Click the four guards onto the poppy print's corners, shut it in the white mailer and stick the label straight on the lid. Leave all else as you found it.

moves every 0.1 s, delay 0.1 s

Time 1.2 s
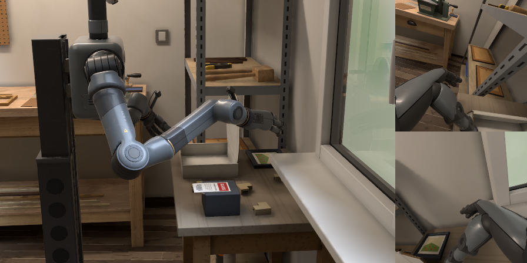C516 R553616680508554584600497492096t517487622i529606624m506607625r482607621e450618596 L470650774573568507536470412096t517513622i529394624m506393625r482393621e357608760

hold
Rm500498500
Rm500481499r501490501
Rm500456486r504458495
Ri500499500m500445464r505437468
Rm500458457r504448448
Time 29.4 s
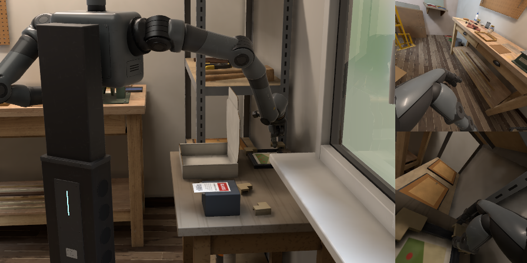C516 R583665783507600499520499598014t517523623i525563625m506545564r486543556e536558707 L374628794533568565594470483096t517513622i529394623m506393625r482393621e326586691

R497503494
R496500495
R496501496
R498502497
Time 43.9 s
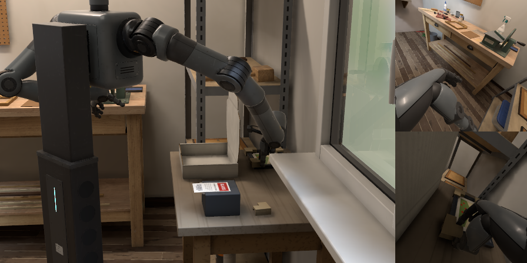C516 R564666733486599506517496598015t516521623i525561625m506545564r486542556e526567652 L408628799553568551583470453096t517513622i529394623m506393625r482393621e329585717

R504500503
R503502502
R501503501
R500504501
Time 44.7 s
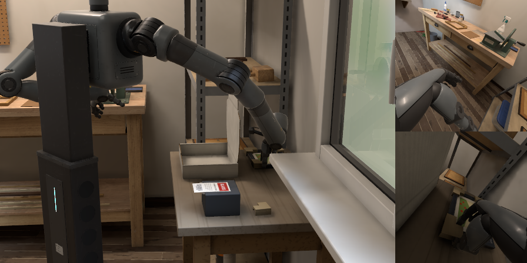C516 R565668734486599506517496598015t516521623i525561625m506545564r486542556e526570654 L408628799553568551583470453096t517513622i529394623m506393625r482393621e329585717

R500502500
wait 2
Rt502509499i499491497
R500501500t499500500i500499500
Rt500499500i500501500
R500501500501500500500t500499500i500502500
Rt500499500i500502500
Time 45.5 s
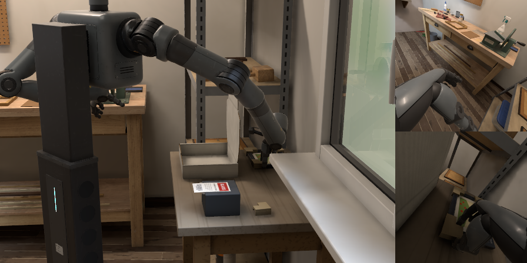C516 R565668734486599507517496598019t516519624i525563625m506545564r486542556e526570654 L408628799553568551583470453096t517513622i529394623m506393625r482393621e329585717

R500499500t500498500i500503500
R500493500t501492500i501512500m500499504r500499504
R499488501t501494500m500499507r500498506
R496486504t501498500m500499507r500498507
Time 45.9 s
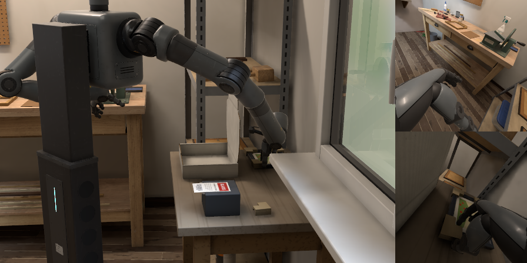C516 R565666735486599507518496598029t517513624i526572625m506544568r487541560e526568653 L408628799553568551583470453096t517513622i529394623m506393625r482393621e329585717

R493488508t500502500m500500506r500499506
R491493513t500504500m500500504r500500504
R489499515r500500503
R492504511
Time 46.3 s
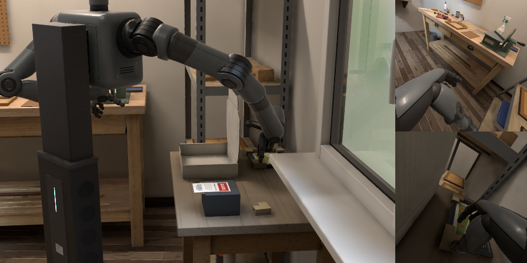C516 R561663740486599507518496598027t517516624i526575625m506544574r487540566e528565653 L408628799553568551583470453096t517513622i529394623m506393625r482393621e329585717

R496507506t500501500m500500501
R499508501t500501500
R499510500
Rt500503500
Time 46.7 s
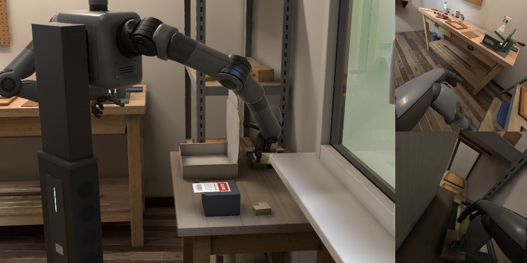C516 R561664741486599507518496598028t517515624i526575625m506544575r487540567e528566655 L407628799553568551583470453096t517513622i529394623m506393625r482393621e329585717

R499510500t500504500
R499510500
Rt501505500 L502500501
R499508500t500502500i500503500
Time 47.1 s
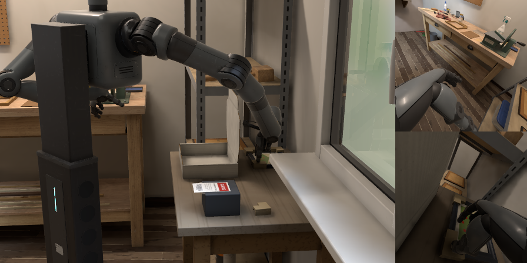C516 R561664741486599506518497598028t516515623i526575625m506544575r487540567e528566656 L407628799553568551583470453096t517513622i529394623m506393625r482393621e329585717

R501498499t501495500i501509499
R505486495503501500500t501491500i501510499
R519477485508503498500i501507500
R529477470511504494500
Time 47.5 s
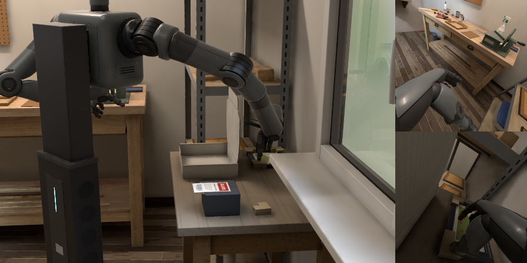C516 R565659739488599511519492598039t517509624i527585625m506544575r487540567e527564650 L408628799553568551583470453096t517513622i529394623m506393625r482393621e329585717

R523485454509504490500t499498500
R510493444504504487500
R495499441499504486500
R484503442495503486500
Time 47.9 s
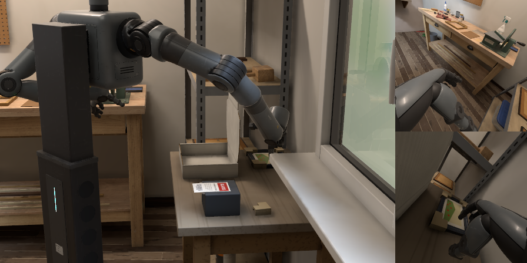C516 R570654716506598517523482596042t517506623i527586625m506544575r487540567e518562629 L408628799553568551583470453096t517513622i529394623m506393625r482393621e329585717

R477504443493501486500
R473505444493499488500
R472506444495496490500 L500500500
R472506444496493491500
